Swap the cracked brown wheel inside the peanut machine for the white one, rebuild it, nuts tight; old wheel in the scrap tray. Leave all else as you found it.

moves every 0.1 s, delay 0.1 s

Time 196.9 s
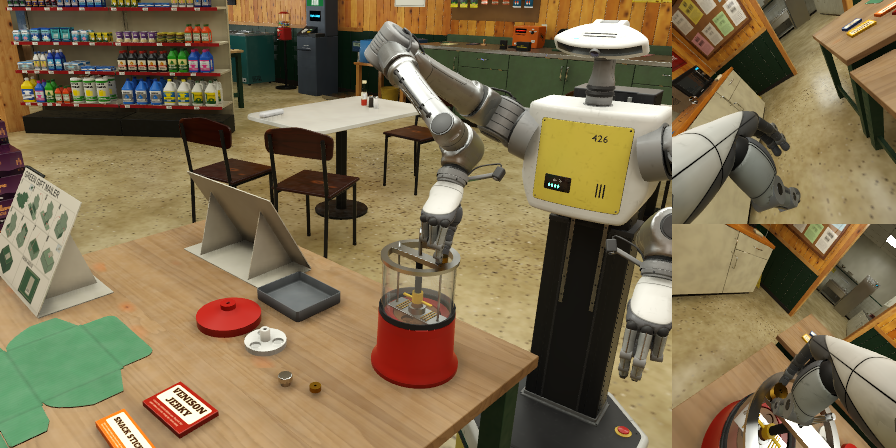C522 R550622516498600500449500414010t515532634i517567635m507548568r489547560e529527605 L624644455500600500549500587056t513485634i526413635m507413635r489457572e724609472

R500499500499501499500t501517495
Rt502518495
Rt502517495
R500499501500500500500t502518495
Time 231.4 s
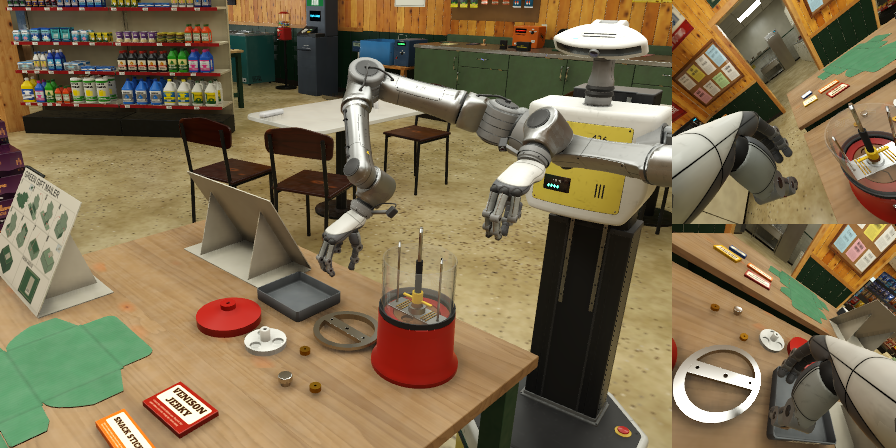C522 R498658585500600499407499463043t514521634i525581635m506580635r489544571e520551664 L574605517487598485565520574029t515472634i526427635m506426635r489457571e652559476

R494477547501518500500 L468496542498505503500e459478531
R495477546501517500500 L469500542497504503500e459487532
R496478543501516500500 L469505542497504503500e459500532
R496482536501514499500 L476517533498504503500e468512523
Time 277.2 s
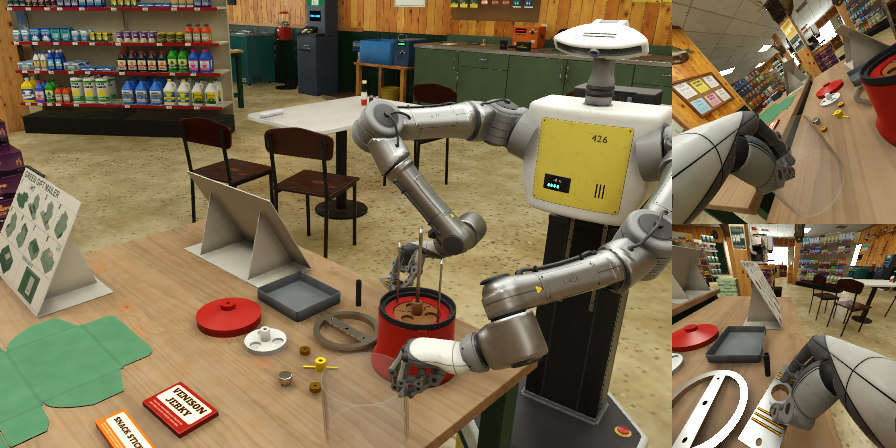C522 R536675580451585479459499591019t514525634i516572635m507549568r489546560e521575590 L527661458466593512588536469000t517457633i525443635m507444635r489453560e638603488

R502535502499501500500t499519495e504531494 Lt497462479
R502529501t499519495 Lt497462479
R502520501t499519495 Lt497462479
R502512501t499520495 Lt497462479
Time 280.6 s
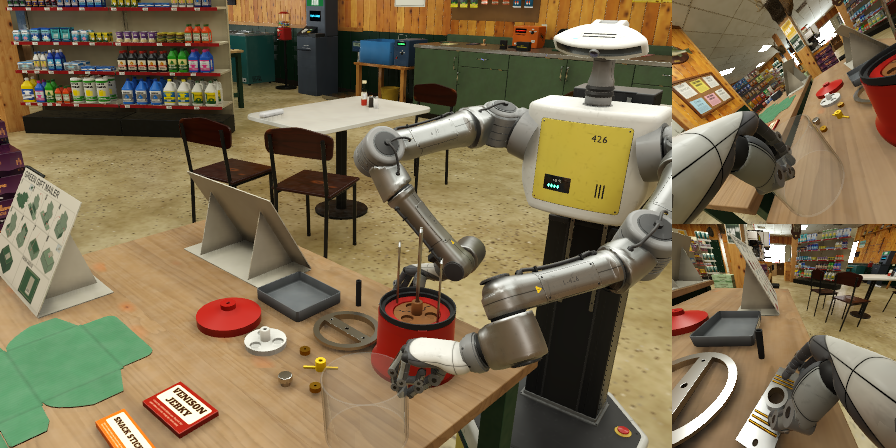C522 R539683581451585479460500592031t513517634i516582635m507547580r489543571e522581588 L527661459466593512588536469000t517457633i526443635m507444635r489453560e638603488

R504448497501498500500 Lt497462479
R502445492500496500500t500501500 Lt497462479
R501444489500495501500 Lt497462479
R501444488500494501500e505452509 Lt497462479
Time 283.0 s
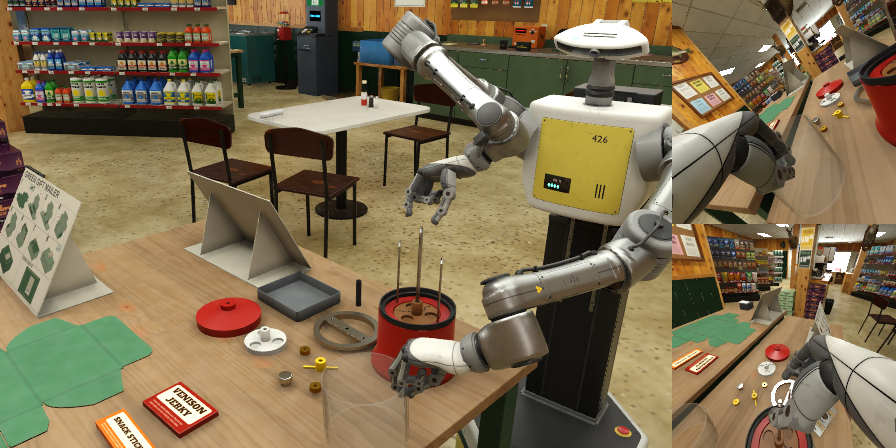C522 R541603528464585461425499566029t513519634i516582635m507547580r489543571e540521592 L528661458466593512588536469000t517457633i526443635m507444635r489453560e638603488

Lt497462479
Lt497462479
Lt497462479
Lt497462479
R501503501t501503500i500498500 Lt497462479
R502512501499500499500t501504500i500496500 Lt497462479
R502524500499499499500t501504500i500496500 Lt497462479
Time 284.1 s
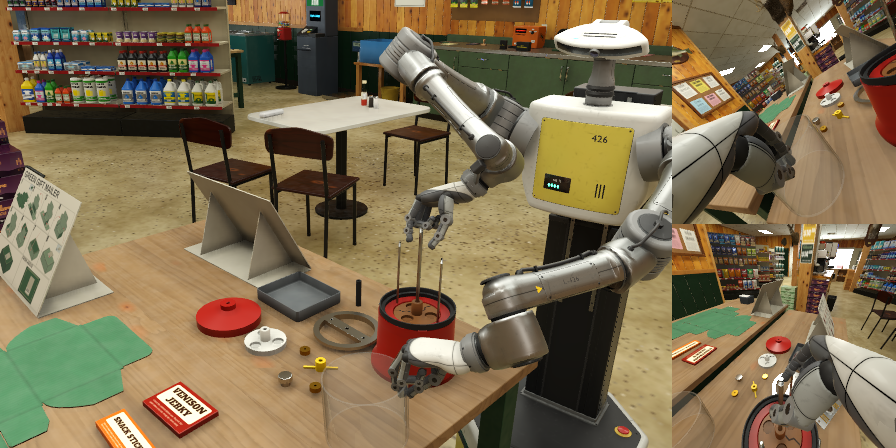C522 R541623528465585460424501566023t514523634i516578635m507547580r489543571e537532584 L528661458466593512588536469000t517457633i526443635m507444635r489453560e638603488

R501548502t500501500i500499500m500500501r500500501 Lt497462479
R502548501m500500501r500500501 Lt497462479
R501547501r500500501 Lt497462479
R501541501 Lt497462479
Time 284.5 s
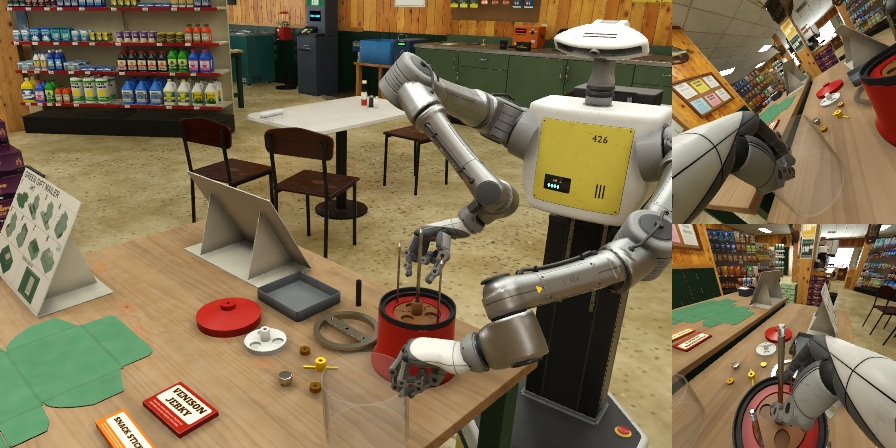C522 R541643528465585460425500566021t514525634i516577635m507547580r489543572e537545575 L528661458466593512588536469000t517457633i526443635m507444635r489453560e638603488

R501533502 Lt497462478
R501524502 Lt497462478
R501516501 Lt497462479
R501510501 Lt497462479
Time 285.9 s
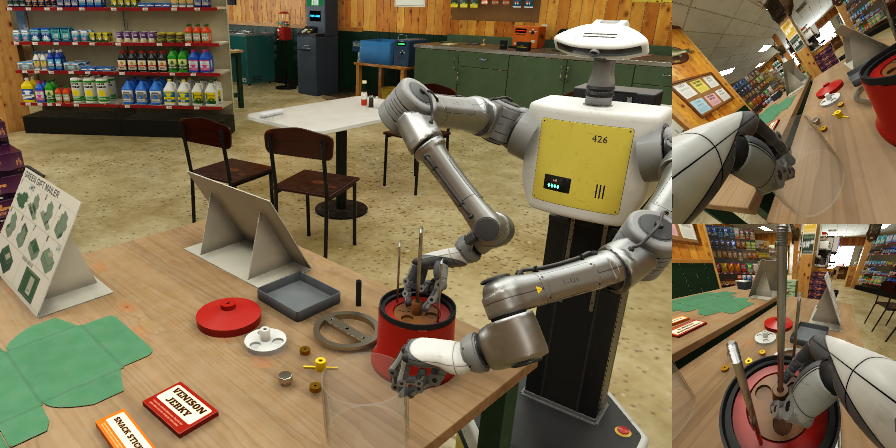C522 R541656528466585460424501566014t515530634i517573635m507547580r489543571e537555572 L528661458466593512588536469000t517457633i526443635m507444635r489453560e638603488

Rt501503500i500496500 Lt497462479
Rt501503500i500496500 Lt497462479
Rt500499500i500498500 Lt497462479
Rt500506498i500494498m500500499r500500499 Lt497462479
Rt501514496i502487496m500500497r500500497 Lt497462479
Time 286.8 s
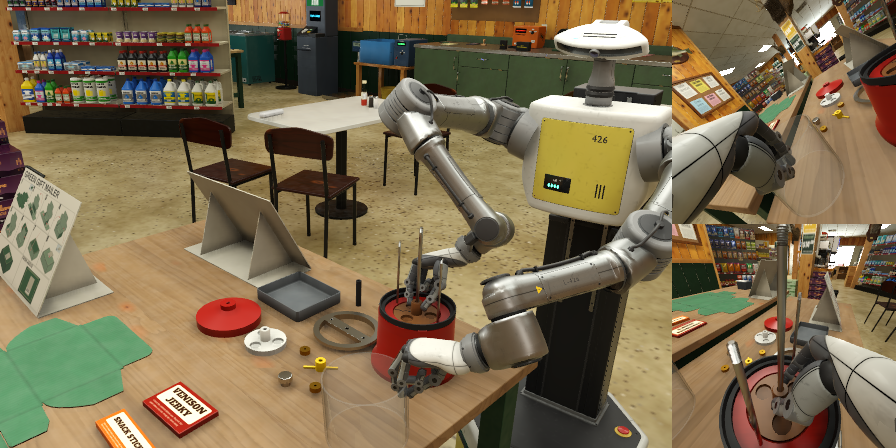C522 R541655528466585460424501565008t516533634i517567635m507547577r489543568e537555572 L528661458466593512588536469000t517457633i526443635m507444635r489453560e638603488

R502470501t502519494m500500497r500500497 Lt497462479
R501461501t501519494m500500497r500501497 Lt497462479
R501454500t501519494m500500497r500501497e502468514 Lt497462479
R501450500t501519494m500500497r500501497e503466517 Lt497462479
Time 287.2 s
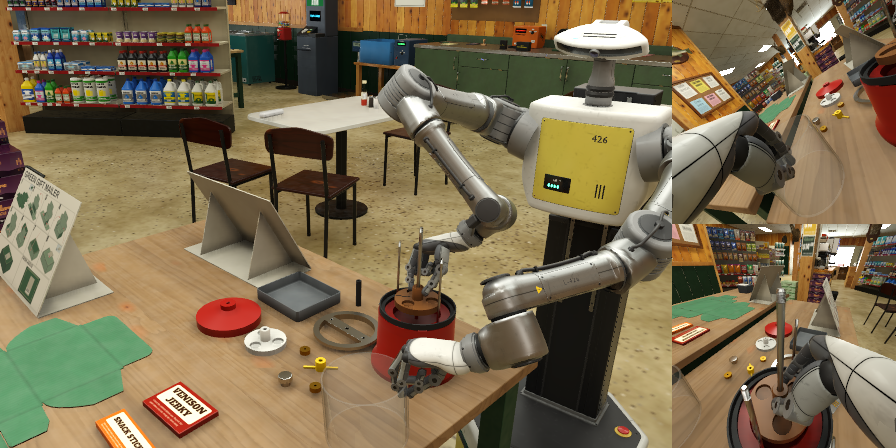C522 R541642528466585459424501565008t516533634i517568635m507547573r489544564e537543577 L528661458466593512588536469000t517457633i526443635m507444635r489453560e638603488

R501449501t501519494m500500497e503468518 Lt497462479
R501449501t501519494m500501497r500501498 Lt497462479
R501450501t501519494 Lt497462479
R501450501t501519494m500501498r500502499 Lt497462479
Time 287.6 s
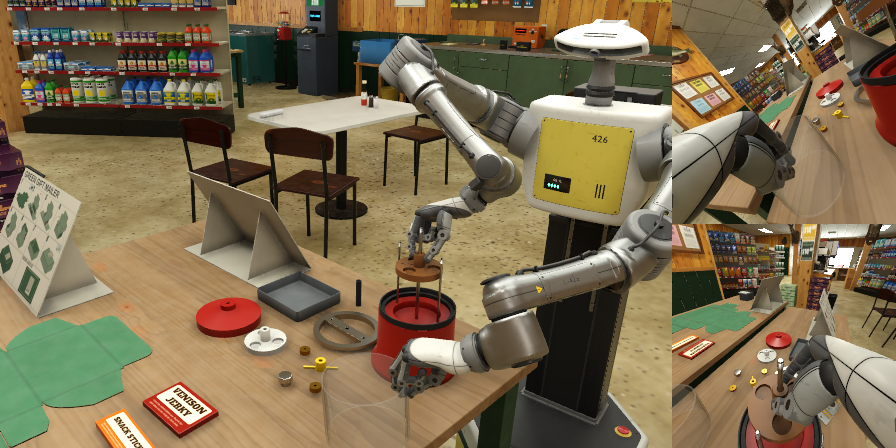C522 R541621528466585459424501565009t516533634i517568635m507548569r489545561e538529586 L528661458466593512588536469000t517457633i526442635m507444635r489453560e637602488

R500450501t501519494m500501499 Lt497462479
R501453500t501519494 Lt497462479
R501461501t502519494 Lt497462479
R498473504t502519494 Lt497462479
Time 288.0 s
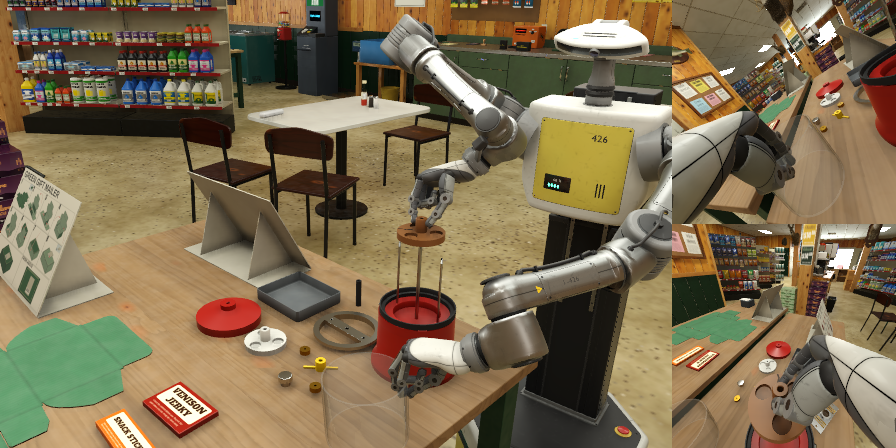C522 R541602528466585459424501565009t516533634i517568635m507549568r489547560e539520594 L528661459466593512588536469000t517457633i526442635m507444635r489453560e637602488

R489486512t502519494e496494517 Lt497462479
R480496522t502519494e489498525 Lt497462479
R471499532t502519494e483502537 Lt497462479
R466499539t502519494e480504545 Lt497462479
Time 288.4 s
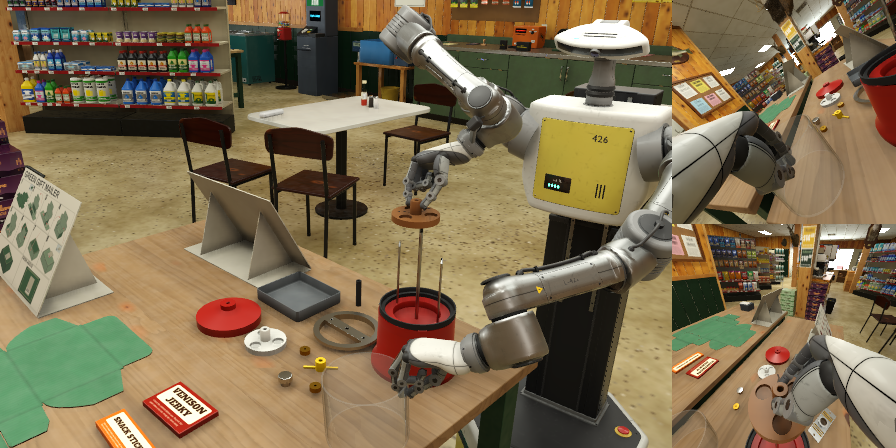C522 R536597534466585459424501565009t516533634i517568635m507549568r489547560e536518606 L528661458466593512588536469000t517457633i526442635m507444635r489453560e638603488

R464500541t502519494e481506549 Lt497462479
R464502541t502519494e483509549 Lt497462479
R465509539t502519494e484513546 Lt497462479
R467517537501500500500t502519494e486516540 Lt497462479
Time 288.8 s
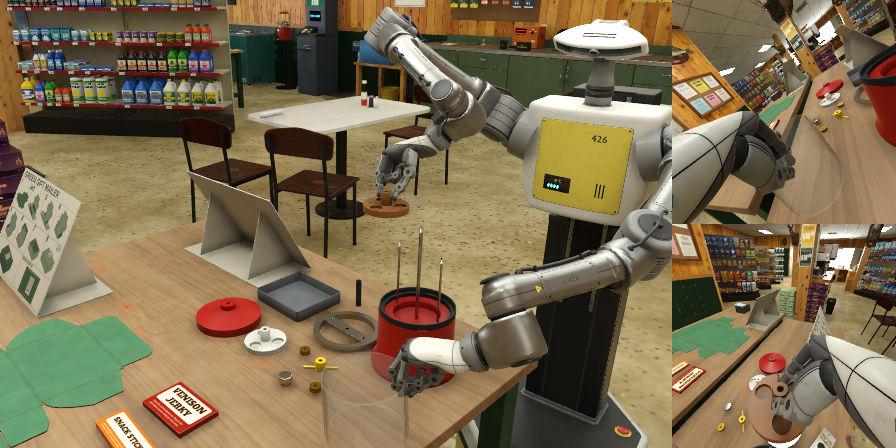C522 R520598550466585459424501565009t516533634i517568635m507549568r489547560e529521627 L527661459466593512588536469000t517457633i526443635m507444635r489453560e638603488

R470526534t502519494 Lt497462479
R473532531500500501500t502519494 Lt497462479
R475536528t502519494 Lt497462479
R477538527500500501500t502519494 Lt497462479
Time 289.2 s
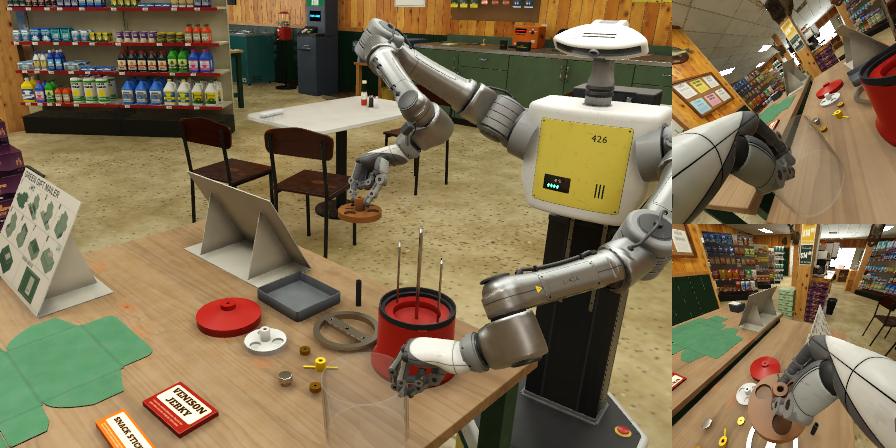C522 R507610564466585459424501565009t516533634i517568635m507549568r489547560e524529640 L527661459466593512588536469000t517457633i526442635m507444635r489453560e638603488

R477539528t502519494 Lt497462479
R477538528500499500500t502519494e493519516 Lt497462479
R477538527t502519494 Lt497462479
R477538527t502519494 Lt497462479
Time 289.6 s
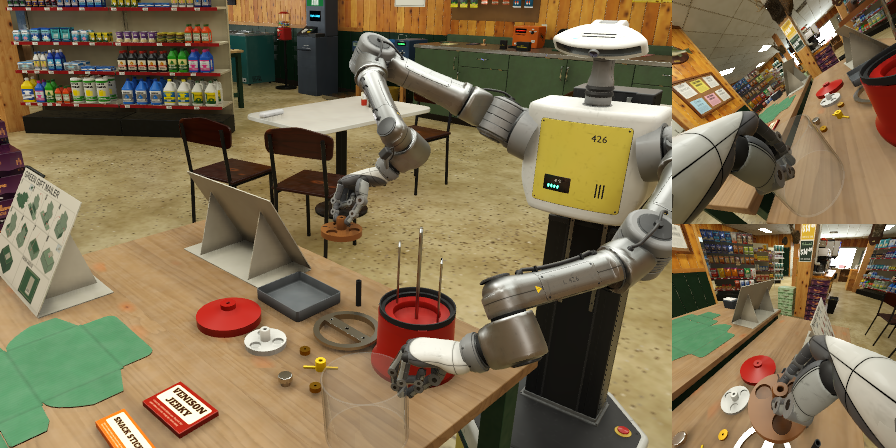C522 R497627575467585459423501564009t516533634i517568635m507549568r489547560e520537649 L527661459466593512588536469000t517457633i526442635m507444635r489453560e638602488

R477539527t502519494e493526515 Lt497462479
R476538527t502519494e494525515 Lt497462479
R476538527t502519494 Lt497462479
R476538527 Lt497462479
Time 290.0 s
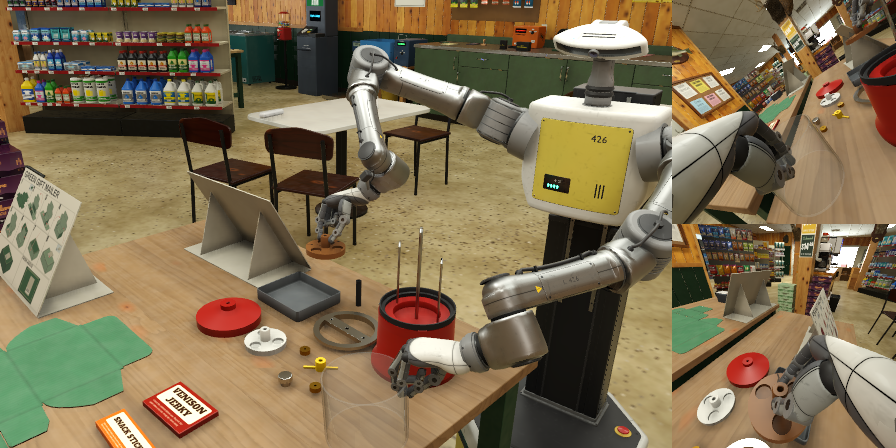C522 R487643586467585459423501564009t516533634i517568635m507549568r489547560e518547655 L527661459466593512588536469000t517457633i526442635m507444635r489453560e638603488

R477539527 Lt497462479
R479538525500499501500e494523503 Lt497462479
R483537520e493524498 Lt497462479
R489534513500500500500e493522493 Lt497462479
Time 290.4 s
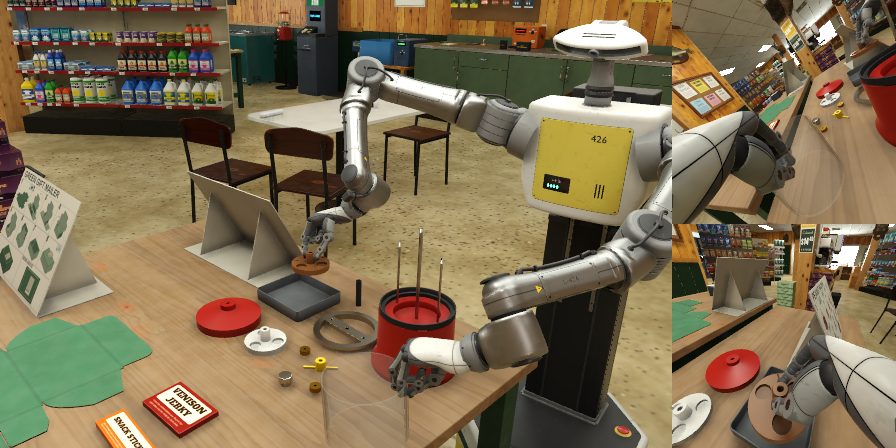C522 R478658595467585459423500563009t516533634i517568635m507549568r489547560e517553657 L528661458466593512588536469000t517457633i526442635m507444635r489453560e638603488

R495526506e494517489 Lt497462479
R500515501e495511488 Lt497462479
R502506500 Lt497462479
Lt497462479
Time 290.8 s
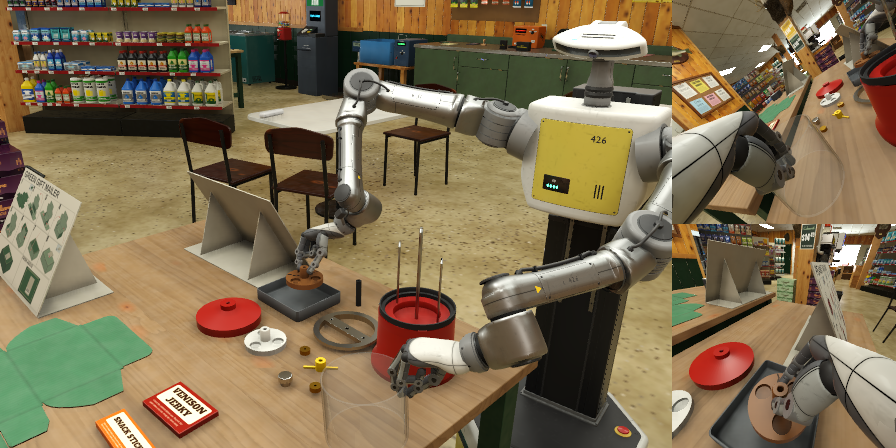C522 R475670599467585459423501563009t516533634i517568635m507549568r489547560e515560655 L527661458466593512588536469000t517457633i526442635m507444635r489453560e638603488

Lt497462479
Lt497462479
Lt497462479
Lt497462479
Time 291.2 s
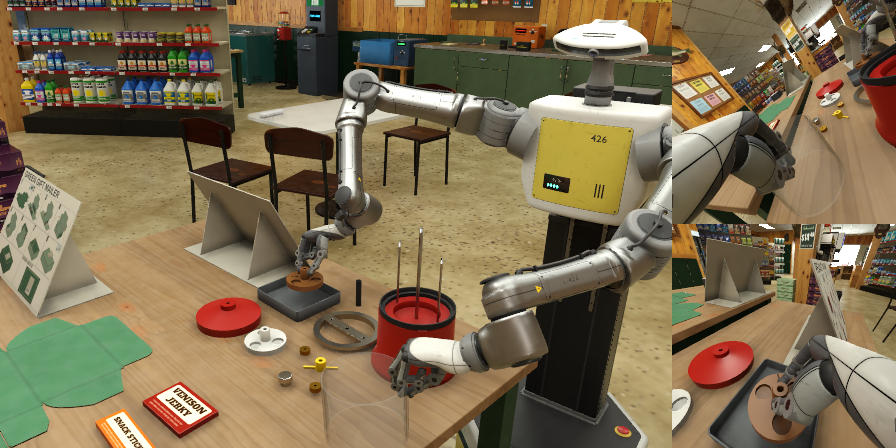C522 R475670599467585459423501563009t516533634i517568635m507549568r489547560e515560655 L528661459466593512588536469000t517457633i526442635m507444635r489453560e638603488

Lt497462479
Lt497462479
Lt497462479
Lt497462479
Lt497462479
R501497500 Lt497462479
Lt497462479
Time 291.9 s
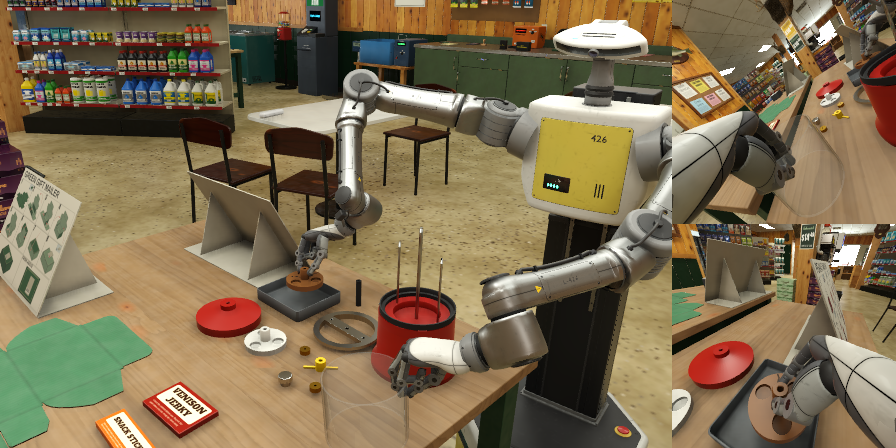C522 R475670599467585459423501563009t516533634i517568635m507549568r489547560e515560655 L527661459466593512588536469000t517457633i526442635m507444635r489453560e638603488

R502498500 Lt497462479
Lt497462479
R502500500 Lt497462479
R501508500 Lt497462479
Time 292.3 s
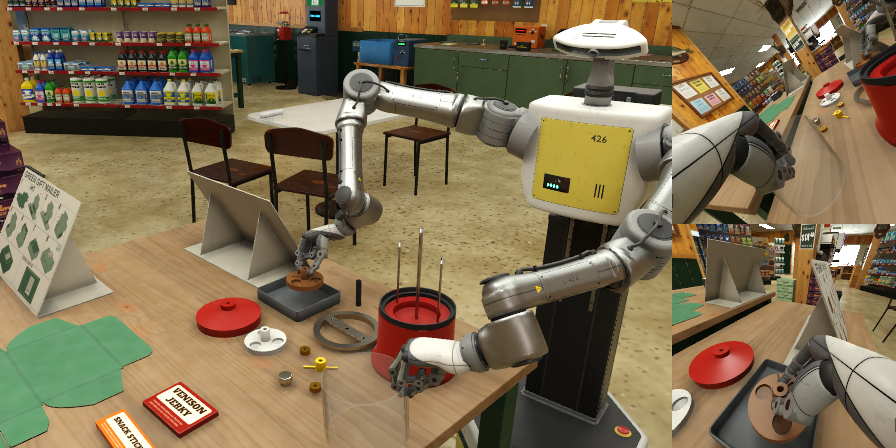C522 R475670599467585459423501563009t516533634i517568635m507549568r489547560e515560654 L528661459466593512588536469000t517457633i526442635m507444635r489453560e638603488

R501519500 Lt497462479
R502526500500500501500 Lt497462479
R502527501 Lt497462479
R502520501 Lt497462479
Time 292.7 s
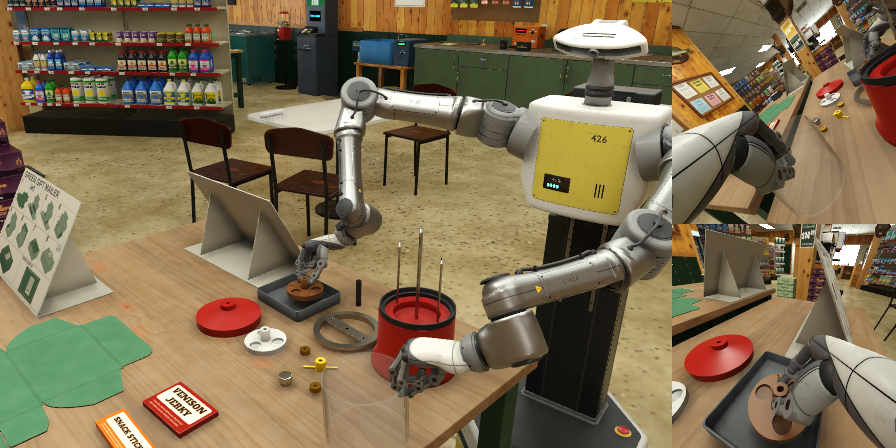C522 R475680598466585459423500563009t516533634i517568635m507549568r489547560e513567649 L527661459466593512588536469000t517457633i526442635m507444635r489453560e638603488

R502512501 Lt497462479
R502504500 Lt497462479
Lt497462479
R501499501 Lt497462479
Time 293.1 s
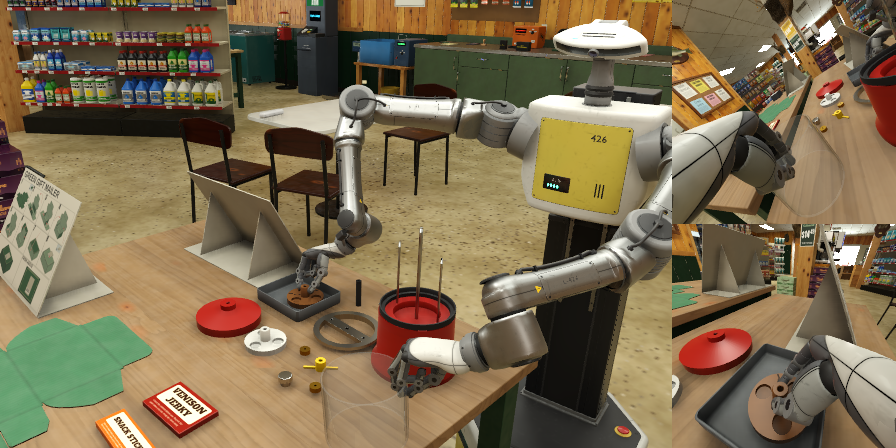C522 R475684599466585459423500563009t516533634i517568635m507549568r489547560e512569647 L528661459466593512588536469000t517457633i526442635m507444635r489453560e638603488

Lt497462479
Rt503515496i502485495 Lt497462479
Rt501506499i501494499 Lt497462479
Rt500499500i500501500 Lt497462479
Lt497462479
Ri500501500 Lt497462479
Rt500500499i500501500 Lt497462479
Rt500498500i500503500 Lt497462479
Rt499493500i500507500m500499503r500499503 Lt497462479
Rt499493500i499507500m500499506r500498506 Lt497462479
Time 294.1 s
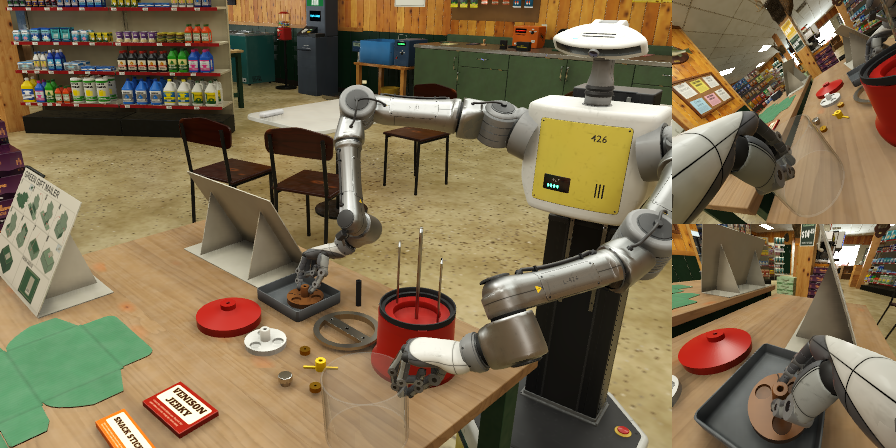C522 R475684599466585459423500564014t515530634i517571635m507549568r489547560e512569647 L527661459466593512588536469000t517457633i526442635m507444635r489453560e638603488

Rt499496500m500499506r500497507 Lt497462479
Rm500500507r500498507 Lt497462479
Rm500500506r500499505 Lt497462479
R502498500m499500505 Lt497462479
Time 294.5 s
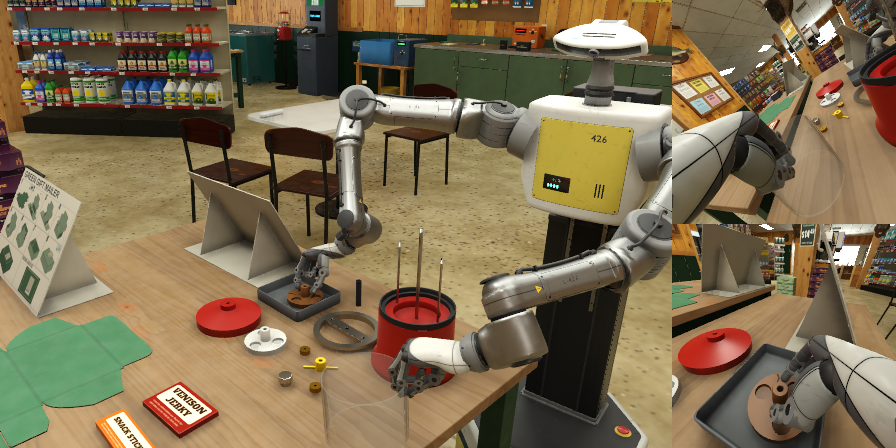C522 R475684599466585459423500564022t514524634i516577636m507547576r489544569e512569647 L527661459466593512588536469000t517457633i526442635m507444635r489453560e638603488

R504490503 Lt497462479
R507481507m500500502r500500501e503486510 Lt497462479
R507469508e505479515 Lt497462479m498524482
R506460505 Lt497462479
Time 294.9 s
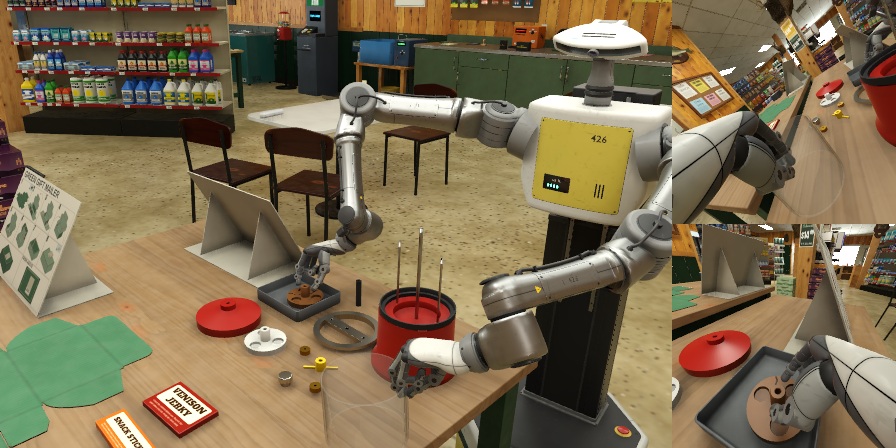C522 R476679600466585459423500564022t514524634i516578636m507547580r489544571e513564652 L527661459466593512588536469000t517457633i526443635m507444635r489453560e638603488

R501454496 Lt497462479
R497455486 Lt497462479m498524483
R491470470 Lt497462479
R487489457e493499465 Lt497462479
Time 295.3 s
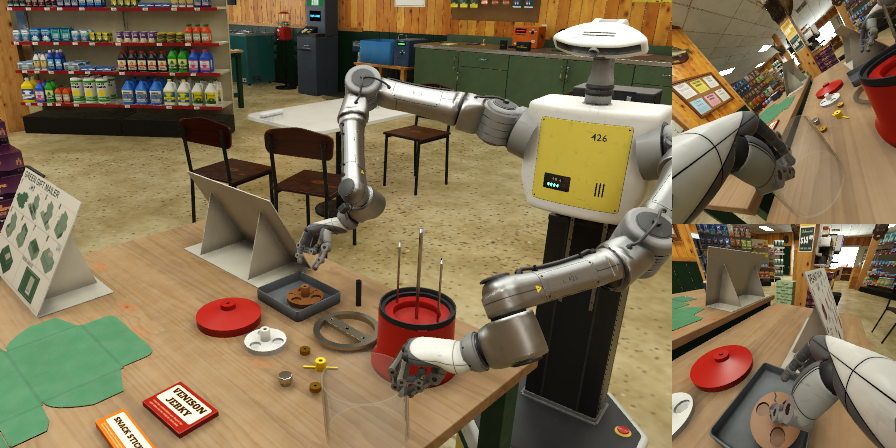C522 R476662597466585459423500564022t514525634i516578636m507547580r489544571e516556657 L528661459466593512588536469000t517457633i526442635m506444635r489453560e637602489

R484501450e490507451 Lt497462479
R484504449e492510450 Lt497462479
R484505450e494512450 Lt497462479
R485505451 Lt497462479
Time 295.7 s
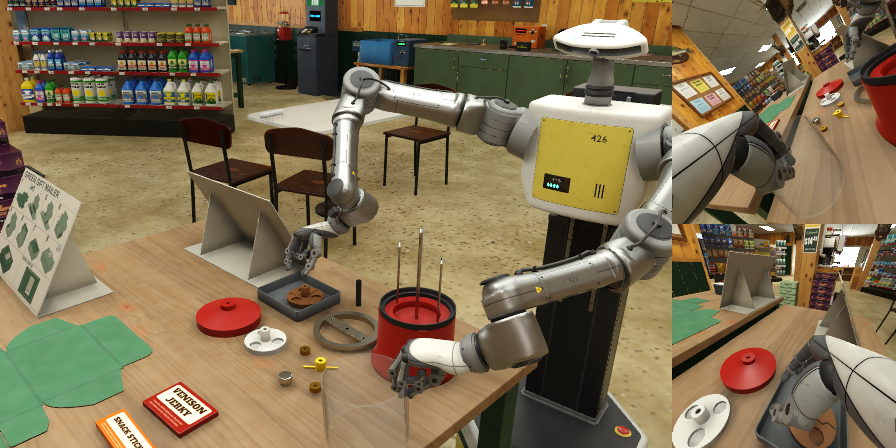C522 R469662580466585459423500564022t514525634i516578636m507547580r489544571e513558642 L527661458466593512588536469000t517457633i526442635m507444635r489453560e637602488

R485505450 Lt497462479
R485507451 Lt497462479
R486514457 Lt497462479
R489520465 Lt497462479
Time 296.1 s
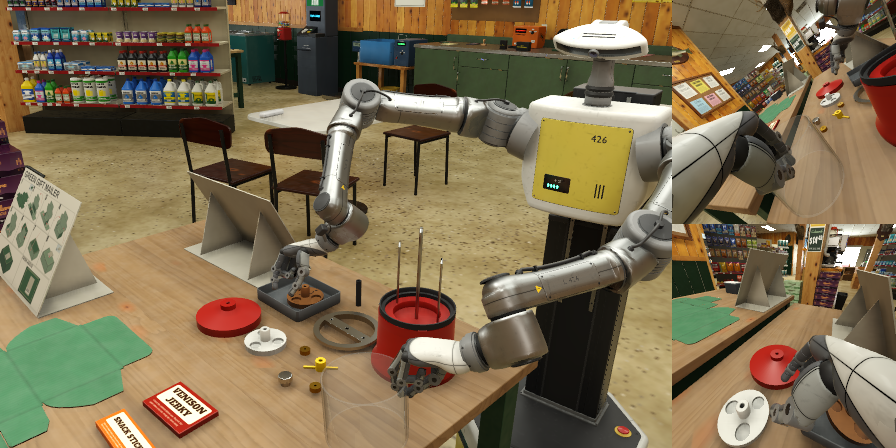C522 R461666557466585459423500564022t514525634i516578636m507547580r489544571e512566620 L527661459466593512588536469000t517457633i526442635m507444635r489453560e638603488

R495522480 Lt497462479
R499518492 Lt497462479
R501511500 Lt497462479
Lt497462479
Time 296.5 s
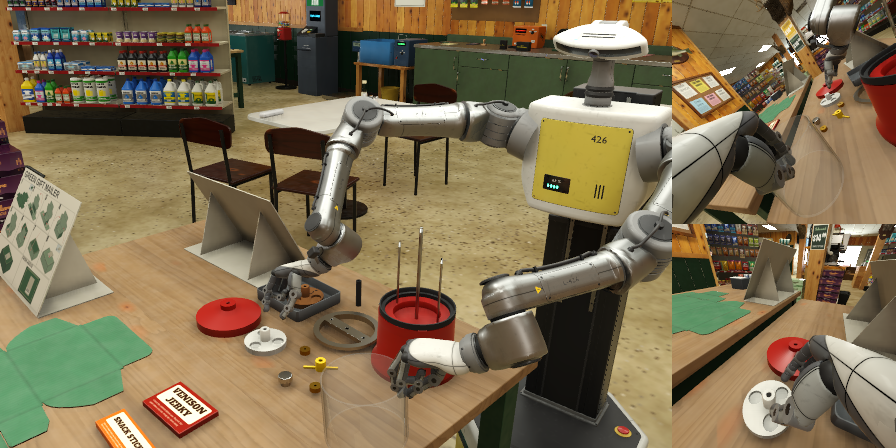C522 R459675549466585459423500564022t514525634i516578636m507547580r489544571e513573613 L527661458466593512588536469000t517457633i526442635m507444635r489453560e638603488

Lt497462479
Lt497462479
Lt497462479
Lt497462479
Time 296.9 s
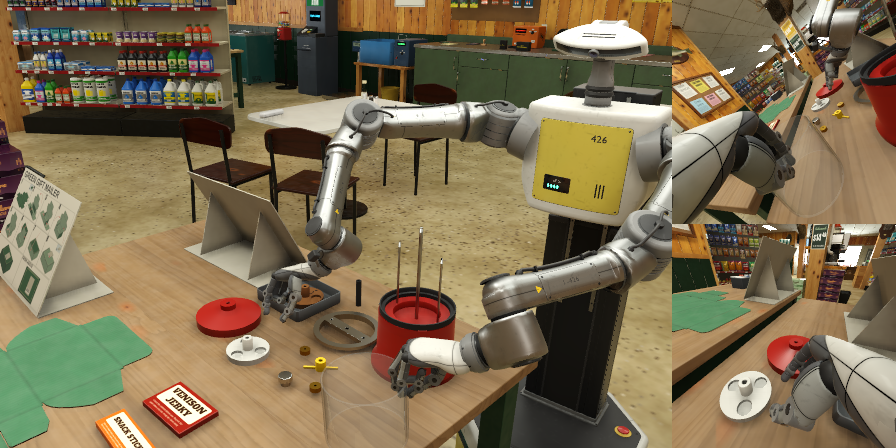C522 R459675549466585459423500563022t514525634i516578636m507547580r489544571e513573613 L527661459466593512588536469000t517457633i526442635m507444635r489453560e638603488

Lt497462479
Lt497462479
R501498500 Lt497462479
R496498495 Lt497462479
R490498489 Lt497462479
R484498484 Lt497462479
R481498481 Lt497462479
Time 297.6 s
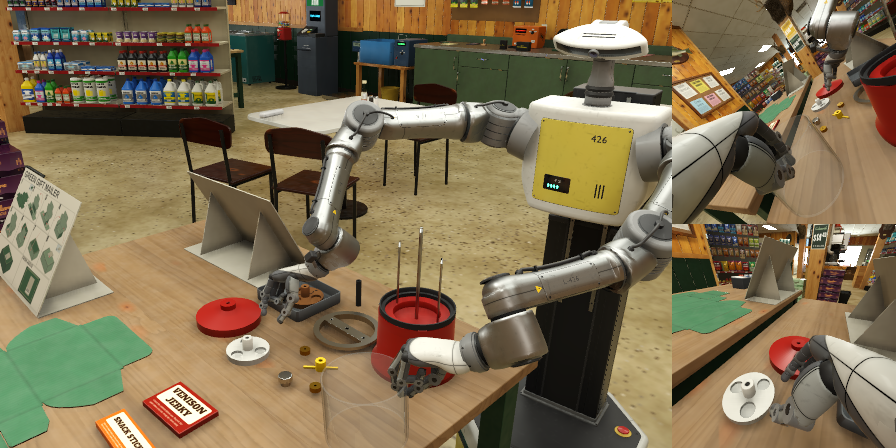C522 R456675546466585459423500564022t514525634i516578636m507547580r489544571e514576610 L527661459466593512588536469000t517457633i526442635m507444635r489453560e638603488

R484498483 Lt497462479
R489498488 Lt497462479
R495497495 Lt497462479
Lt497462479
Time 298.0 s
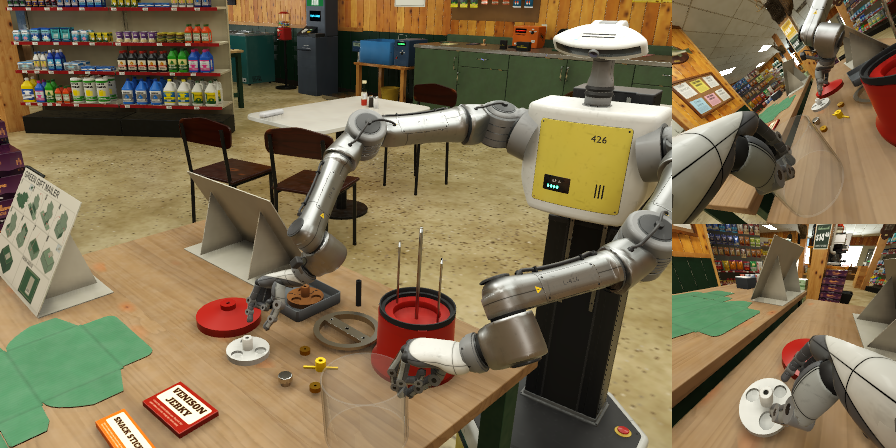C522 R449675540467585459423500564022t514525634i516578636m507547580r489544571e515579606 L527661458466593512588536469000t517457633i526442635m507444635r489453560e638603488

Lt497462479
Lt497462479
Lt497462479
Lt497462479
Lt497462479
Lt497462479
R501499500 Lt497462479
R497505498 Lt497462479
